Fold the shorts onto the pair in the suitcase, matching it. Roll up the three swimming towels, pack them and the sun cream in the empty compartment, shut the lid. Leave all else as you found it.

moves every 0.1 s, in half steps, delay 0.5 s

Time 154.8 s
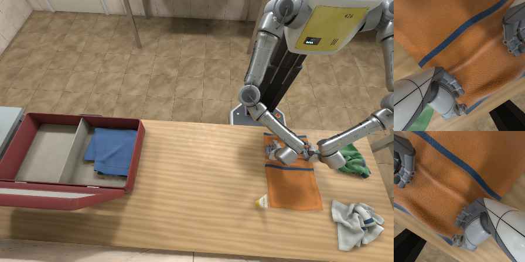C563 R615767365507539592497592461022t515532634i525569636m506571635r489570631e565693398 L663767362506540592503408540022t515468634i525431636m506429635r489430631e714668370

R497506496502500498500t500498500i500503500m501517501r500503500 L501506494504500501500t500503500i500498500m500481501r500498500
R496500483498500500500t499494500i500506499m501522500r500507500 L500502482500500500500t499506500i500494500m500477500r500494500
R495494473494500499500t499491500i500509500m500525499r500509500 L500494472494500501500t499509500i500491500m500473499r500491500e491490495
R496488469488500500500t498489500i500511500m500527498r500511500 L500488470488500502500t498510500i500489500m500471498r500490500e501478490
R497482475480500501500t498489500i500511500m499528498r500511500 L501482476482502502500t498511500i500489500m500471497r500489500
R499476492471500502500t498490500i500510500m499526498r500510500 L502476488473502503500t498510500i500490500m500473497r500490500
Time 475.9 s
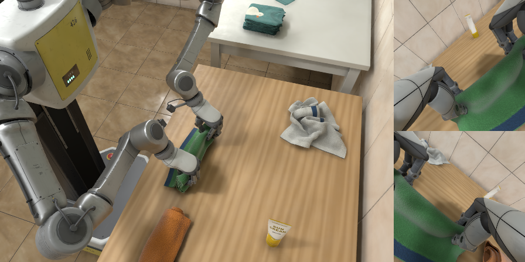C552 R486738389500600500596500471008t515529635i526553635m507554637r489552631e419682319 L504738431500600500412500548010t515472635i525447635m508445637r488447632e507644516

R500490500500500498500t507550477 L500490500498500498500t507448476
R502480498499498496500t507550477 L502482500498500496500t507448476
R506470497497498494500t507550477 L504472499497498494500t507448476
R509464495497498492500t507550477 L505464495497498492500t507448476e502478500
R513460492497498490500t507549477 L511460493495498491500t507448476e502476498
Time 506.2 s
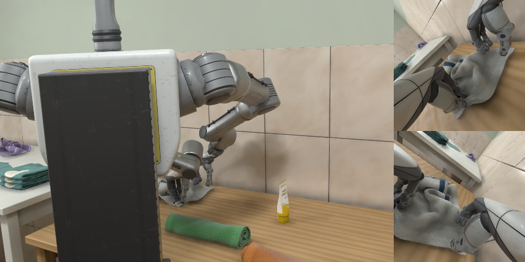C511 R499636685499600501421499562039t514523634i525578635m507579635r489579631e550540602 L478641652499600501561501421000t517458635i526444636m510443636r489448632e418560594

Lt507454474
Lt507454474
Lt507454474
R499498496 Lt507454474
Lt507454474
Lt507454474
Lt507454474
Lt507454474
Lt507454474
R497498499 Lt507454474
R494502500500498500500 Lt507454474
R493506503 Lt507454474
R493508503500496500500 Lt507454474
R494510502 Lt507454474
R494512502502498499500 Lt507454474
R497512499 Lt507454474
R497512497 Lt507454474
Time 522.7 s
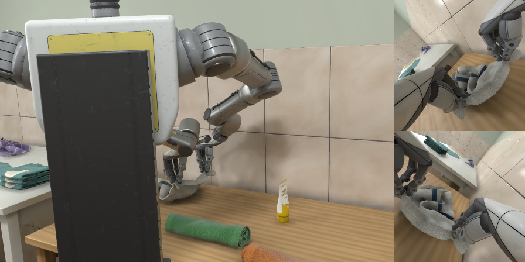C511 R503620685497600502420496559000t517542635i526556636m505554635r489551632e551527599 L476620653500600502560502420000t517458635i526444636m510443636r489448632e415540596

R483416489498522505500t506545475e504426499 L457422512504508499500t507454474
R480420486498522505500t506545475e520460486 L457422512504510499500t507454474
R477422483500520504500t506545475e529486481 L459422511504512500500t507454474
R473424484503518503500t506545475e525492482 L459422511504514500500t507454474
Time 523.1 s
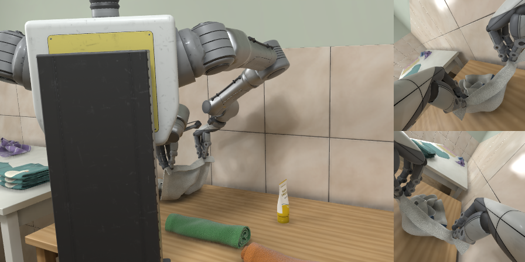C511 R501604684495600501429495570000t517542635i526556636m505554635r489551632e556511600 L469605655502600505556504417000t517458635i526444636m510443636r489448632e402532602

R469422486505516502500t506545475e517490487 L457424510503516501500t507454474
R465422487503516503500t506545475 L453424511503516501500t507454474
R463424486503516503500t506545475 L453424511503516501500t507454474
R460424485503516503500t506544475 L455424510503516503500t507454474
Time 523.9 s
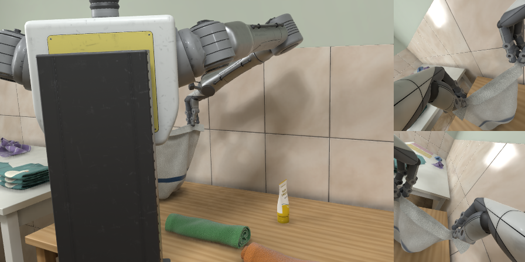C511 R491570681490599506452490587000t517542635i526556636m505554635r489551632e565492595 L451572661504599511538509408000t517458635i526444636m509443636r489448632e375510607

R465422481503514501500t506544475 L460420506503514501500t507454474
R468422482504514500500t506544475 L462420506504514500500t507454474
R470424481504514500500t506544475e479464506 L463420505504516500500t507454474
R470422481504514500500t506544475e476456505 L465418504504516500500t507454474
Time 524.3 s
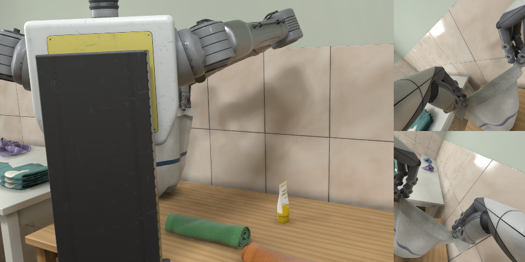C511 R483553678489599510463486592000t517542635i526556636m505554635r489551632e566488594 L442555664504599515527513404000t517458635i526444636m509443636r489448632e362500605

R471422479504514500500t506544475 L465418504504514500500t507454474
R473426480504514500500t506544475 L469420503504514500500t507455474e469458475
R477436483503512501500t506544475 L475432501504512500500t507455474e475464477
R482446485502510499500t506544475 L478442499504510499500t507455474
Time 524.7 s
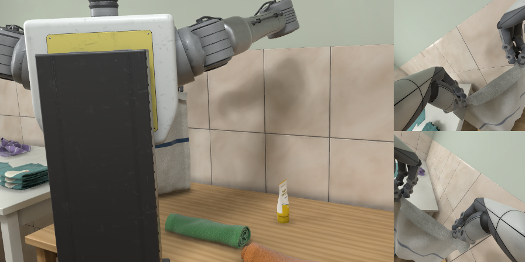C511 R477536675489598515475483595000t517542635i526556636m505554635r489551632e564480594 L433538666505598517515516402000t517458635i526444636m509443636r489448632e352489601

R487460488502508499500t506544475 L485456499502508499500t507455474
R490474491t506544475 L489472500502504499500t507455474
R496488495502502499500t506544475 L496486500502502499500t507455474
Rt506544475 Lt507455474
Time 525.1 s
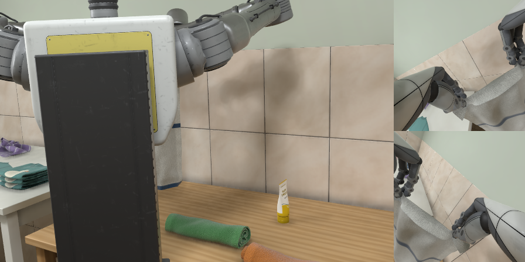C511 R471520671490598519485480597000t517542635i526556636m505554635r489551632e560471594 L426520668506598520504519402000t517458635i526443636m509443636r489448632e343479595

R501498497t506544475 L501498497t507455474
Rt506544475 Lt507455474
Rt506544475 Lt507455474
Rt506544475 Lt507455474
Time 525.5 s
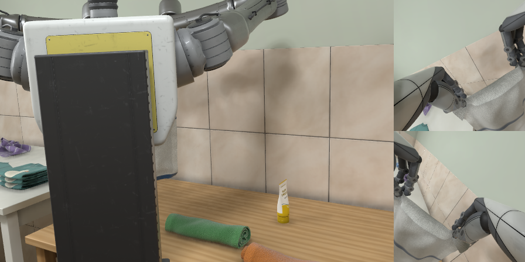C511 R468513670491597520490479597000t517542635i526556636m504554635r489551632e557466594 L423513668508597521500521402000t517458635i526443636m509443636r489448632e339475591

Rt506544475 L500498496t507455474
R501498497t506544475 Lt507455474
Rt506544475 L501498497t507455474
Rt506544475 Lt507455474
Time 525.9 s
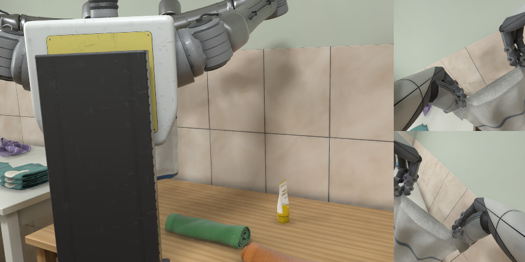C511 R468513670492597521490478597000t517542635i526556636m504554635r489551632e556466595 L423512668508597521500521402000t517458635i526443636m509443636r489448632e339475591

Rt506544475 Lt507455474
Rt506544475 Lt507455474
Rt506544475 Lt507455474
Rt506544475 Lt507455474
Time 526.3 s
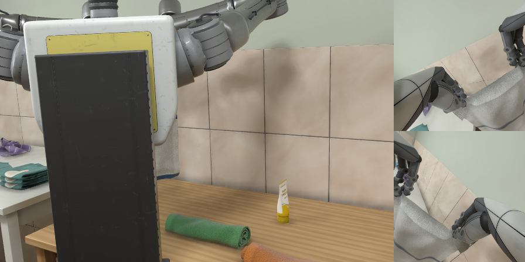C511 R468513670492597521490478597000t517542635i526556636m504554635r489551632e557466594 L423512668508597521500521402000t517458635i526443636m509443636r489448632e339475591

Rt506544475 Lt507455474 B499503497
Rt506544475 Lt507455474 B497511491
Rt506544475 Lt507455474 B494520483
Rt506544475 Lt507455474 B492529476
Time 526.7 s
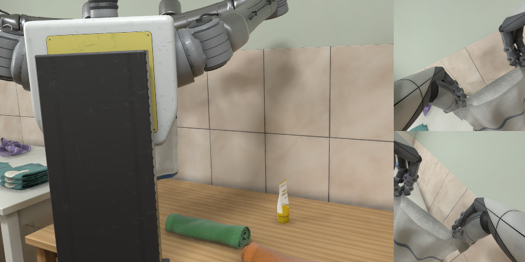C511 R468513670492597521490478597000t517542635i526556636m504554635r489551632e557466594 L424512668508597521500521402000t517458635i526443636m509443636r489448632e339475591

Rt506544475 Lt507455474 B490537470
Rt506544475 Lt507455474 B488544463
Rt506544475 Lt507455474 B487551457
Rt506544475 Lt507455474 B486556453
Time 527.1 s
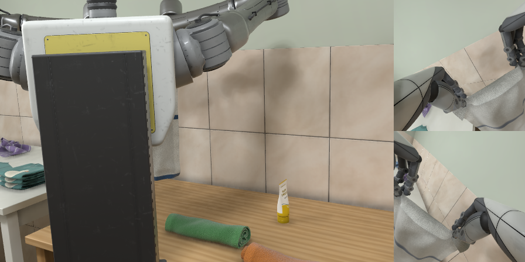C511 R470513669492597521492478597000t517542635i526556636m504554635r489551632e556466593 L425513668508598521498521402000t517458635i526443636m509443636r489448632e338475592

Rt506544475 Lt507455474 B484561450
Rt506544475 Lt507455474 B484564447
Rt506544475 Lt507455474 B484565446
Rt506544475 Lt506455474 B484566445
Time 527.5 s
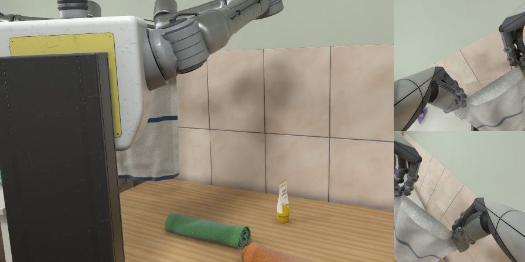C511 R469512660494597522502478598000t517542635i526556636m504554635r489551632e549466578 L424512664510597520488521403000t517458635i526443636m509443636r489448632e332475596

Rt506544475 Lt506455474 B484565446
Rt506544475 Lt506455474 B484562447
Rt506544475 Lt506455474 B485559450
Rt506544475 Lt506455474 B486555454
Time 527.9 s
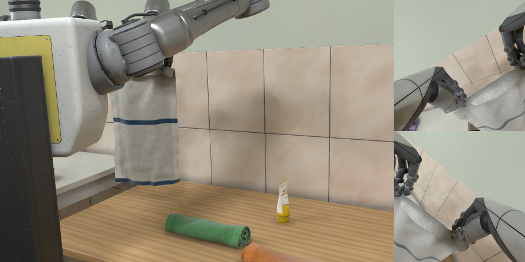C511 R468512648497597523517478596000t517542635i526556636m504554635r489551632e534466554 L425512658513597518473521406000t517458635i526443636m509443636r489448632e323475606

Rt506544475 Lt506455474 B487549459
Rt506544475 Lt506455474 B489542465
Rt506544475 Lt506455474 B491535471
Rt506544475 Lt506455474 B492527477
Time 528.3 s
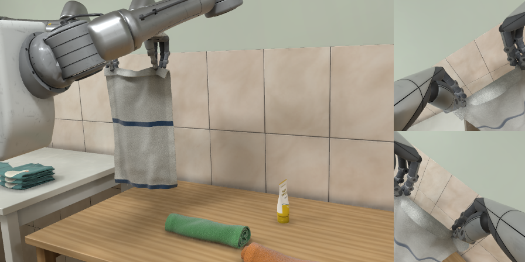C511 R465513635501597523533478592000t517543635i526556636m504554635r489551632e515466532 L424512653516597516458521412000t517458635i526443636m509443636r489448632e316475618

Rt506544475 Lt506455474 B494518485
Rt506544475 Lt506455474 B497509493
Rt506544475 Lt506455474
Rt506544475 Lt506455474
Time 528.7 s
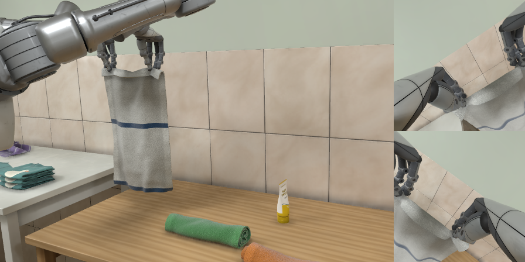C511 R461512627504597522543478587000t517543635i526556636m504554635r489551632e497466517 L422512649518597514447521418000t517458635i526443636m509443636r489448632e311475628

Rt506544475 Lt506455474
Rt506544475 Lt506455474
Rt506544475 Lt506455474
Rt506544475 Lt506455474
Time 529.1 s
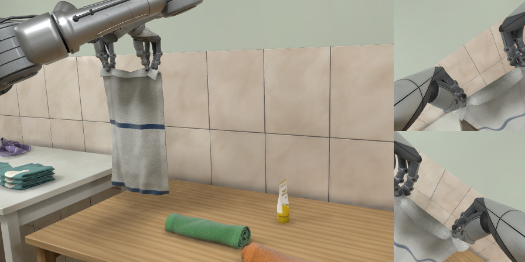C511 R459512624505597522547478586000t517543635i526556636m504554635r489551632e490466512 L422512648519597513444521420000t517458635i526443636m509443636r489448632e309475632

Rt506544475 Lt506455474
Rt506544475 Lt506455474
Rt506544475 Lt506455474
Rt506544475 Lt506455474
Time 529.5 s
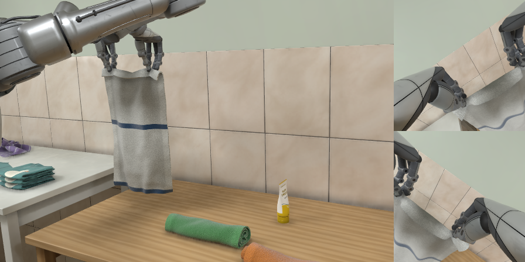C511 R460513624505597522547478586000t517543635i526556636m504554635r489551632e490466512 L423513648518597513444521420000t517458635i526443636m509443636r489448632e309475632

Rt506544475 Lt506455474
Rt506544475 Lt506455474
Rt506544475 Lt506455474
Rt506544475 Lt506455474
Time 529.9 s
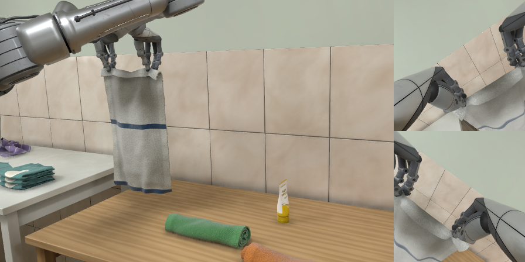C511 R460513624505597522547478586000t517543635i526556636m504554635r489551632e490466512 L422512648518597513444521420000t517458635i526443636m509443636r489448632e309475632

Rt506544475 Lt506455474
Rt506544475 Lt506455474
Rt506544475 Lt506455474
Rt506544475 Lt506455474
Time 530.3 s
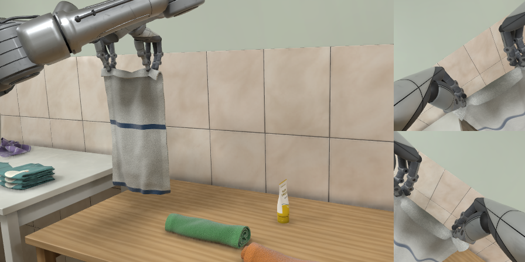C511 R460513624505597522547478586000t517543635i526556636m504554635r489551632e490466512 L422512648518597513444521420000t517458635i526443636m509443636r489448632e309475632

Rt506544475 Lt506455474
Rt506544475 Lt506455474
Rt506544475 Lt506455474
Rt506544475 Lt506455474
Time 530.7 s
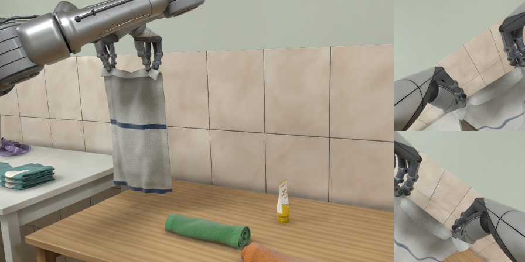C511 R460513624505597522547478586000t517543635i526556636m504554635r489551632e490466512 L422512648518597513444521420000t517458635i526443636m509443636r489448632e309475632

Rt506544475 Lt506455474
Rt506544475 Lt506455474
Rt506544475 Lt506455474
Rt506544475 Lt506455474
